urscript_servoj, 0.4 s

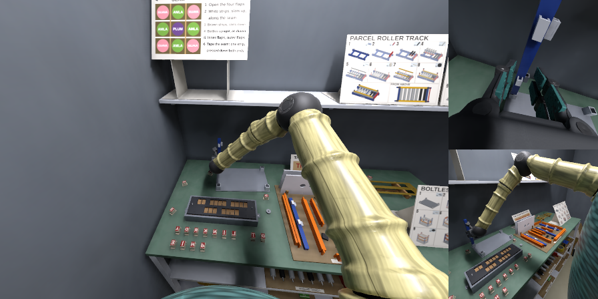R joints 111 -4 34 89 -151 -52 -42, 935 121 174, 90 7 -43, 8 -100 0, 38. Torso joints 790. Base. Camera 138 9 805, 81 8 -58, 10 -100 0
servoj([1.9287, -0.0757, 0.5853, 1.5564, -2.6332, -0.9052, -0.7410])
rq_move(169)
set_torso([0.790])
set_base([0.000, 0.000, 0.0000])

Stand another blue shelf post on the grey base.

servoj([2.0633, -0.0141, 0.5436, 1.7484, -2.3509, -0.8251, -0.9191])
rq_move(198)
set_base([0.000, 0.000, -0.0001])
